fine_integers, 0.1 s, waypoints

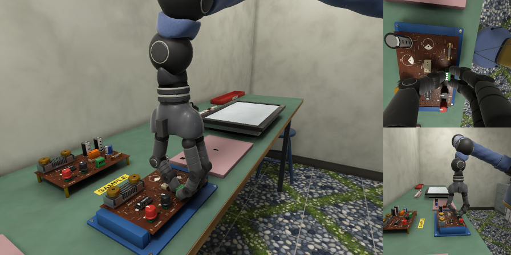R 577 196 53, -4 0 -100, -98 -21 4, 4, tips 0 -13 174, 15 14 176, -15 13 176. Camera 279 472 311, 65 -69 -31, -73 -69 -1
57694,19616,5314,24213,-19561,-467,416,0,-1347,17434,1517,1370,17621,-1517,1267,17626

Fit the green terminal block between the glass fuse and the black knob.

57620,19630,5424,24211,-19523,-459,0,0,1416,15970,1517,-874,16621,-1517,-1068,16531
